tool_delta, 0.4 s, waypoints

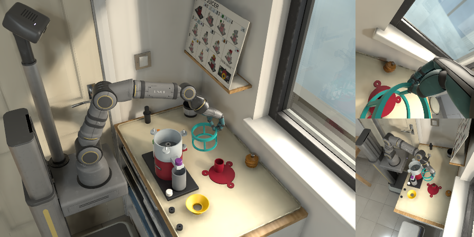R 155 930 1111, 9 100 -2, 99 -9 -14, 0, tips 8 33 104, 17 43 104, 4 47 106. Base. Camera 1177, 0 62 78, 100 0 0

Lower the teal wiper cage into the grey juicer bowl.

R501500500500500501500t513538475i499480487m500483491
